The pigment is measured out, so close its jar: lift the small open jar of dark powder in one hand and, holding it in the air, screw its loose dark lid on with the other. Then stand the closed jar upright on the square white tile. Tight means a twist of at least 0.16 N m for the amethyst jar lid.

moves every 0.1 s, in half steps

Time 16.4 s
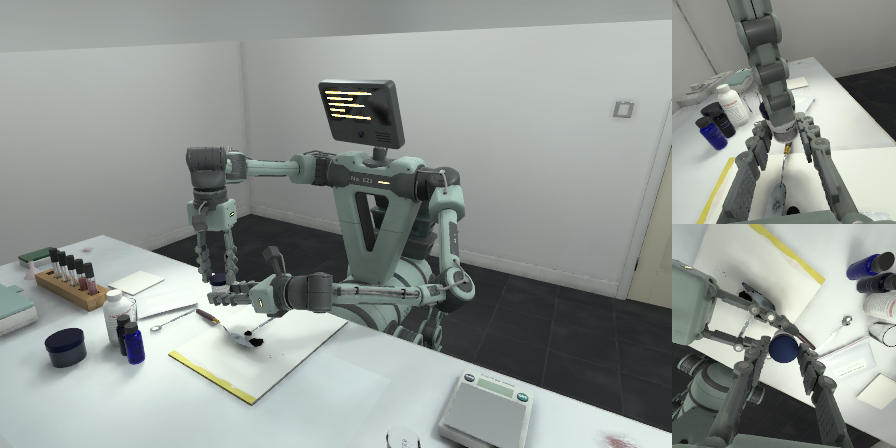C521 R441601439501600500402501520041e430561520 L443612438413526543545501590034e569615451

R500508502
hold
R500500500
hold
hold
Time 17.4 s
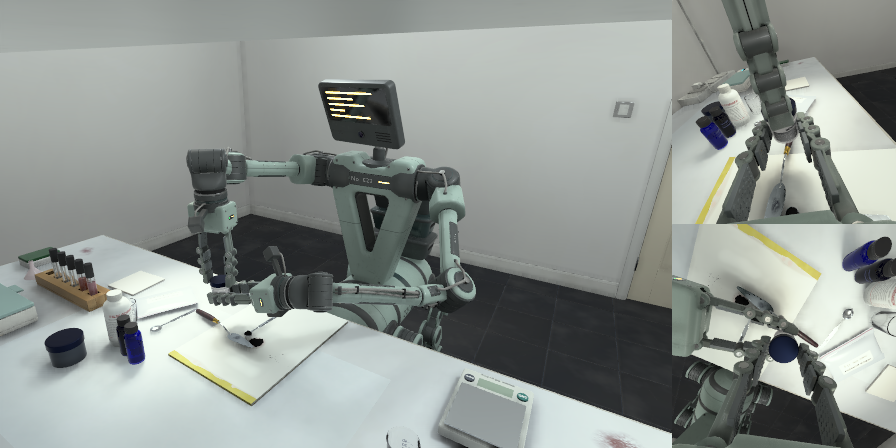C521 R441602439501600501406500535041e430561520 L443612438413526541543500590034e570615451

R500500500498594500500 L500500500500488502500
R500500500500604500500 L500500500502488502500
R500500498500606498500 L500498500502488500500
R500500500500606498500 L500500502502486500500
R502500500500606500500 L500500502502486500500
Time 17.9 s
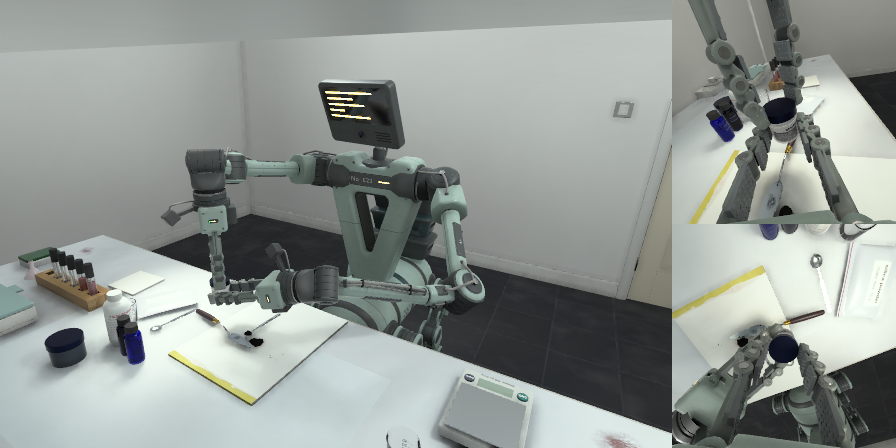C521 R441602439501600500476500597041e429561521 L443612438408526530531500595034e576617451

R502500498500604500500 L500500502500488500500
R502500498500604500500 L500498502500488500500
R500500500498606500500 L498500504500488500500
R500500500498606500500 L498498504500490500500
R500500498500606498500 L498500504500488500500
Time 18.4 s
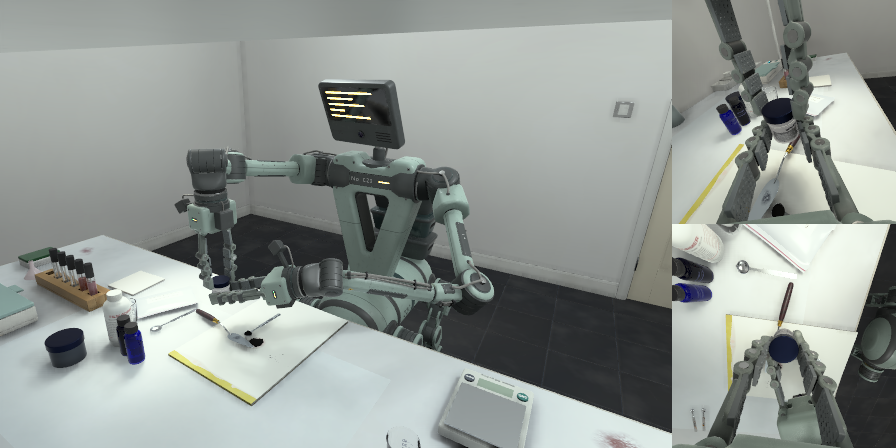C521 R441602439500600500570500571041e429561521 L443612438405526518519500598034e580616450

R500500498500606498500 L500500502500488500500
R502500498500608500500 L500500504500488500500
R500500498500606500500 L500498504500488502500
R500500498498606500500 L500498504500488502500
R498500498498606500500 L498498506498490500500
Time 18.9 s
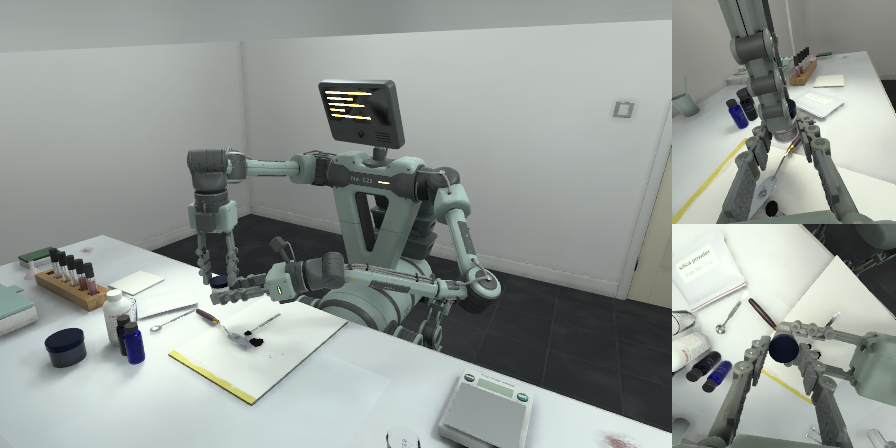C521 R441602439500600500597500478041e429560521 L443612438404526506506500600034e584615450

R498500498498606498500 L498498508498490500500e497522512
R498500498500608498500 L498498508500490502500e484556531
R498502498500608500500 L497498510500490502500e469582550
R498502496498606500500 L498498504498488502500e458590565
R498502496498606498500 L500498504498488502500e456580567
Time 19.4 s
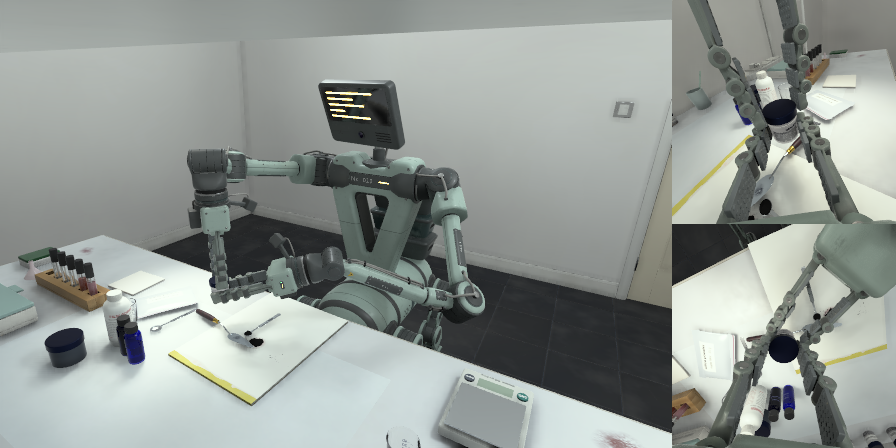C521 R441602439500600501532501405041e429560521 L442611439404526495494500600034e577629459

R498502496498606498500 L502498502500488502500e460562563
R498502496498606500500 L500500502500486502500e462552558
R498502498498606500500 L500500502500486502500e461546556
R498502498498598498500 L500500502500488502500e465538552
R498500498498586498500 L500498502500490502500e469528544
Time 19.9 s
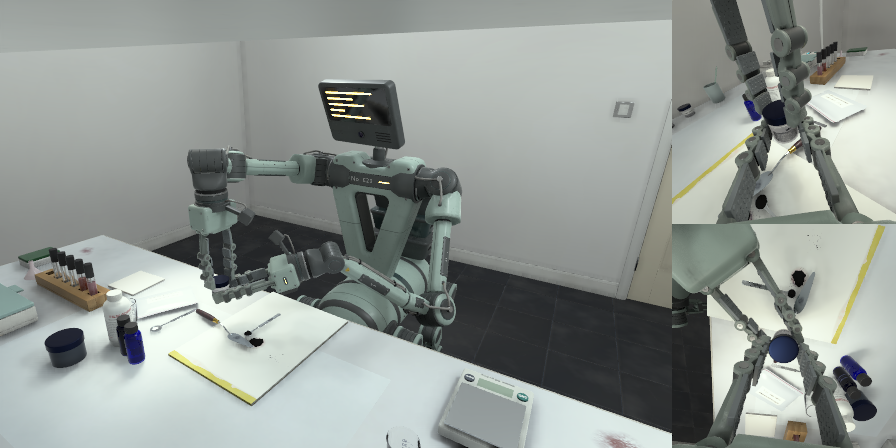C521 R441602439500600500438500422041e429560521 L443611439405526482482501598034e567643474

R498500500498570498500 L502500502502492502500e476520536
R498502500500554498500 L500500502502494500500e480516527
R498502498500538500500 L500500500500494500500e481512523
R498502498498524500500 Le485510523
hold
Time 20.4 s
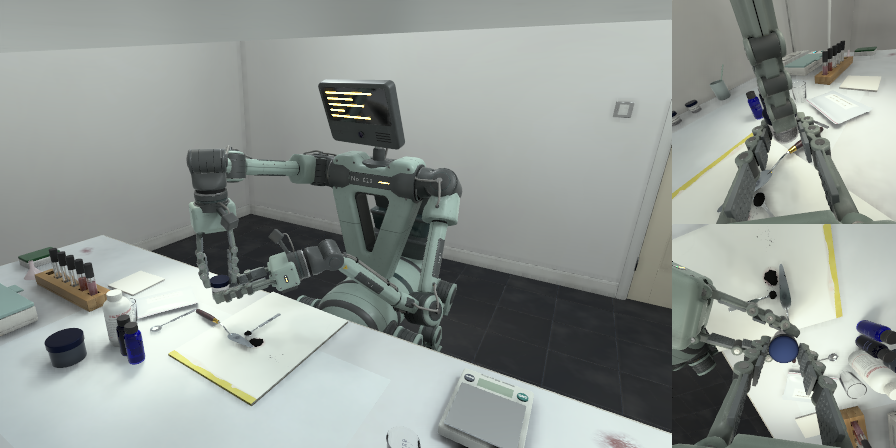C521 R441602439501600500410501456041e429560521 L443611440406526478478500597034e562646481

hold
R498502498500504500500
hold
hold
L502500500500496500532
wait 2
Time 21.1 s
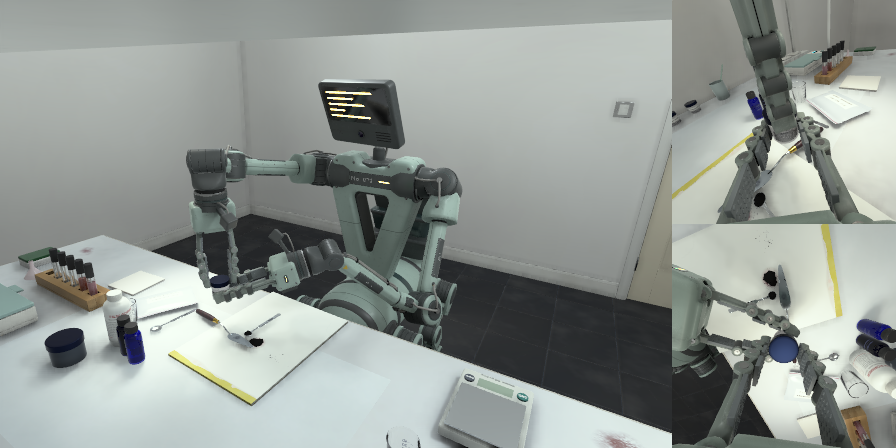C521 R441602439501600500410501457041e429560521 L443611439406526479478500597034e562646481

hold
hold
hold
hold
hold
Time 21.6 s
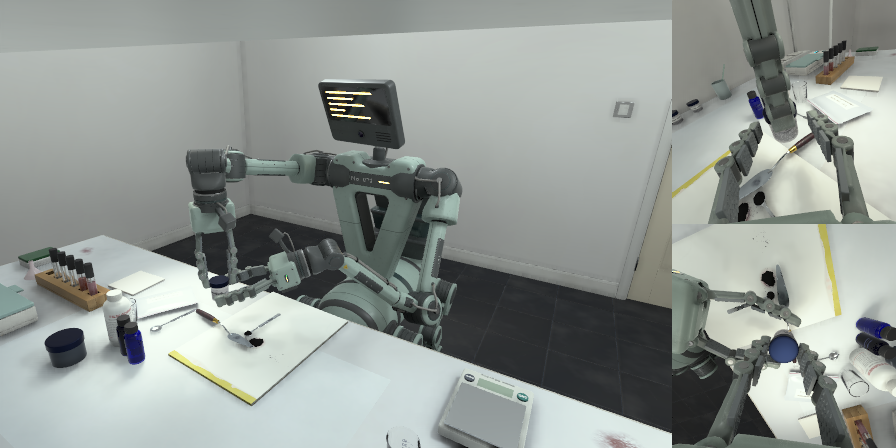C521 R441602439501600499409501459041e429560521 L443611439406526477476500597066e562647482

R500500502 L502500502
R494500506 L520500507e503512518
R485500511 L541500510e506524536
R471498520 L553500511e505528548
R458498529 L557500513e501528554
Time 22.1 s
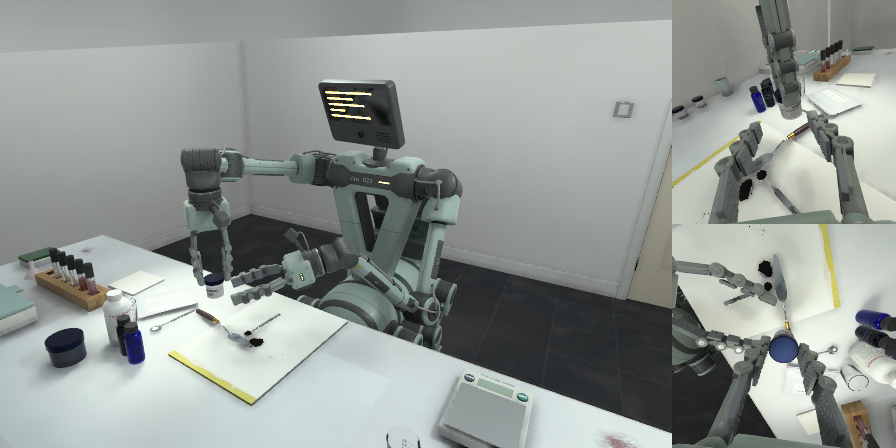C521 R436602442501600499409500458041e426560524 L452611442406526477476500597066e563651489

R438498540 L551500513e499522550
R425500549 L541500510e495516542
R421500553502500500500 L526500506e492510533
R421500553 L516500503e491506521
R421500553 Le495502510
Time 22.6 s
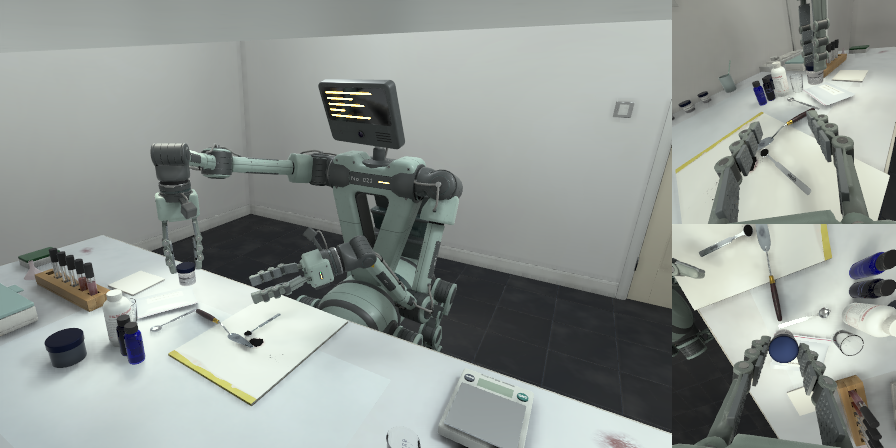C521 R415602456501600500409501458041e416561537 L461611444406526477476500597066e562655499

R421502553
R421502553 L500498500
R423504553
R423508553500500502500
R421512553
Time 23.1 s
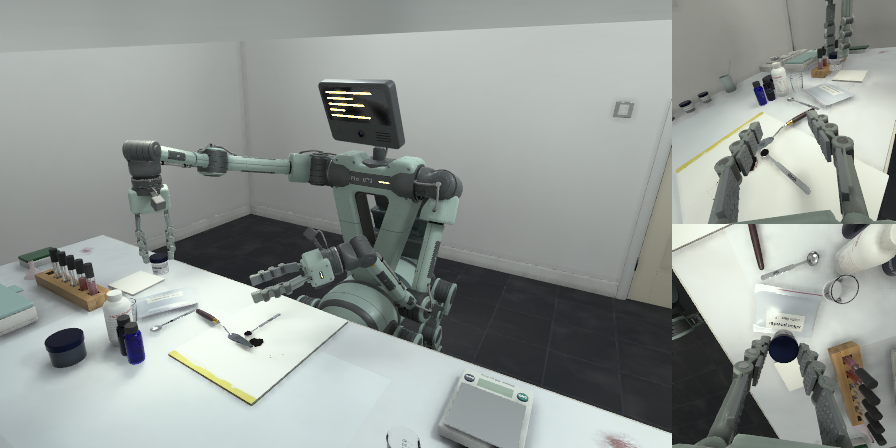C521 R393603471500600500409500458041e408563551 L461611444406526477476500597066e562655500

R421514551
R423518551
R427528549
R431536546
R446542535
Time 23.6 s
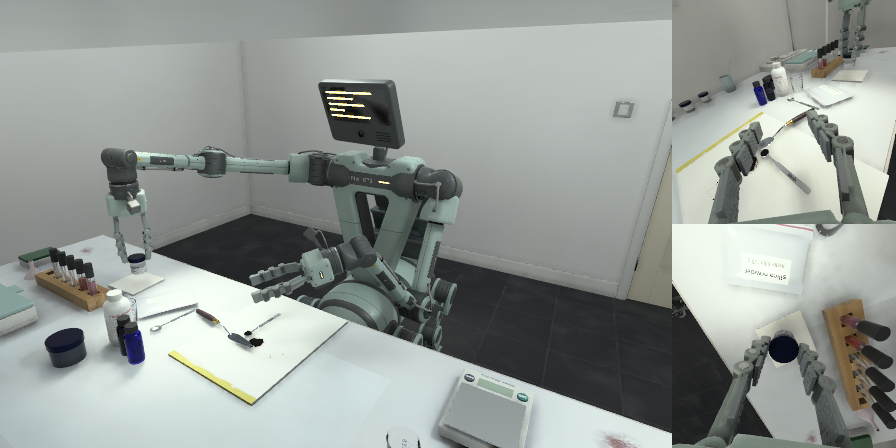C521 R373611485501600500409500458041e404566561 L461611444406526477476500597066e562655499

R463540524
R481530513
R492520506
R498514500
R500510498
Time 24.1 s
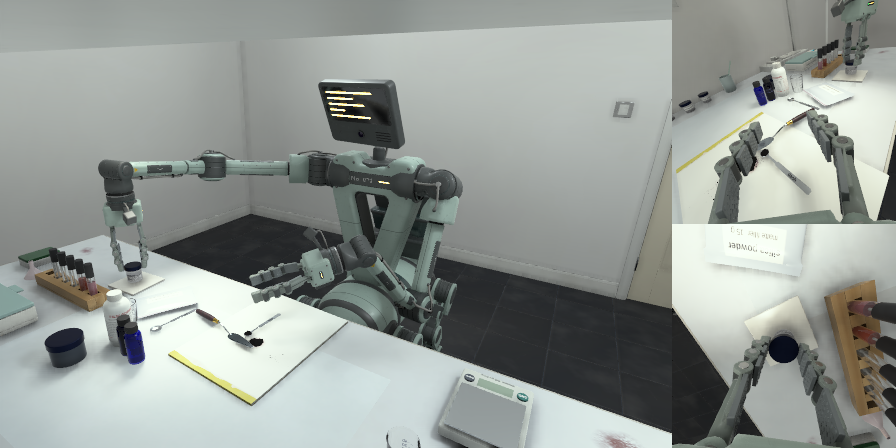C521 R369618487500600500409500458041e404569564 L461611444406526477476500597066e562655499

R500508500
R500506500
R500504500
hold
hold
R500504500500500500521
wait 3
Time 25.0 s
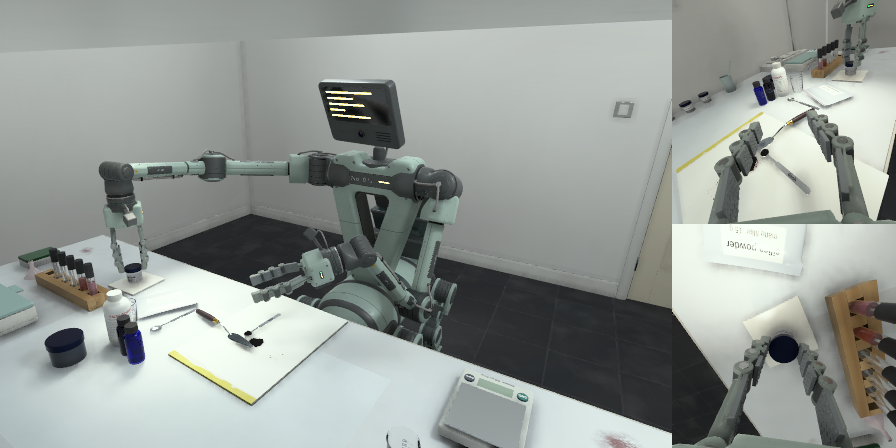C521 R369618487500600500409500458042e403570564 L461611444406526477476500597066e562655500

hold
hold
hold
R500498500
R500490500
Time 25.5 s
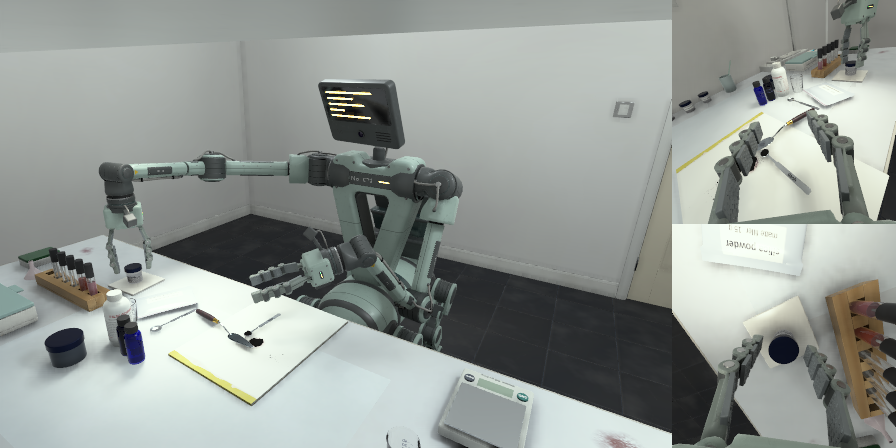C521 R369619487500600500409500458062e403570564 L461611444406526477476500597066e561655499

R500474500
R502452500
R502430498
R500422500
R500428500
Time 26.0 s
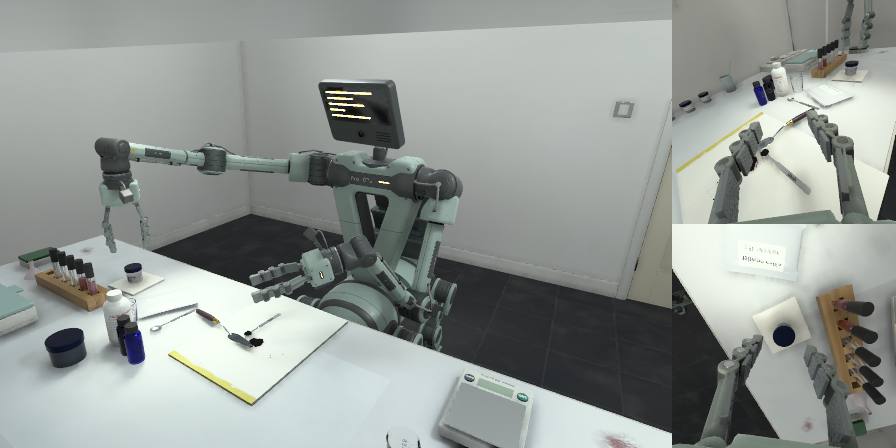C521 R369602487500600500409500458062e405564562 L461611444406526477476500597066e561655499

R500444500
R500464500
R498482500
R500494500
hold
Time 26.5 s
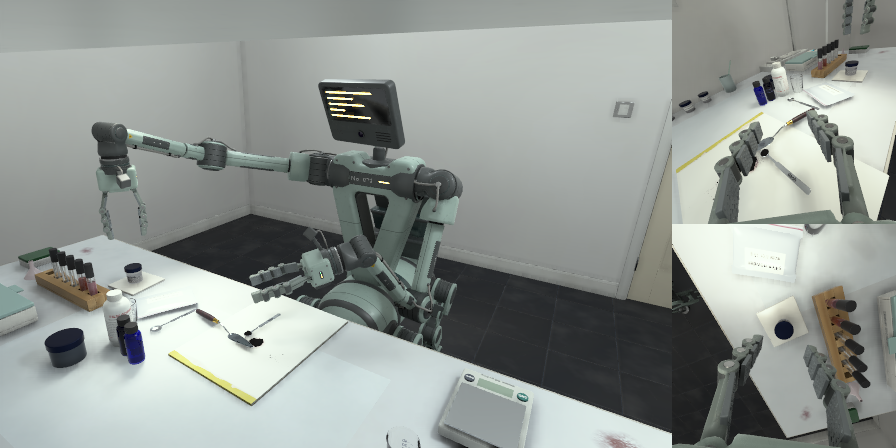C521 R369595487500600500409500458062e406560560 L461611444406526477476500597066e561655499

R500500500
hold
hold
hold
hold
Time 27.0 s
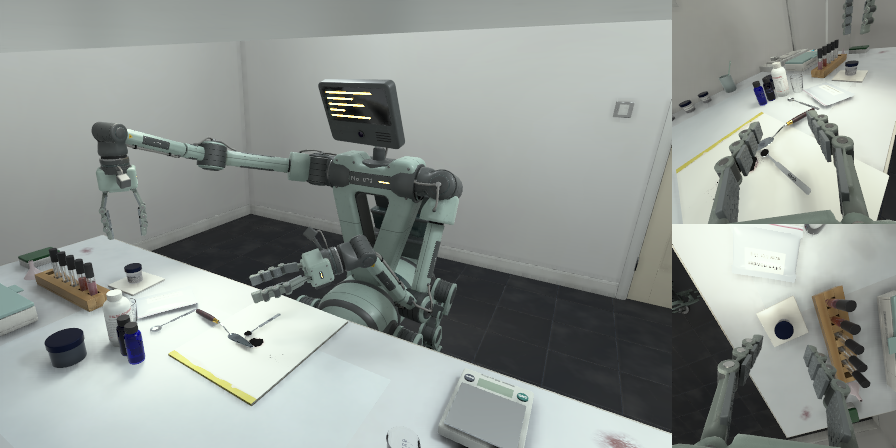C521 R369595487500600500409500458062e406560560 L461611444406526477476500597066e561655499

hold
hold
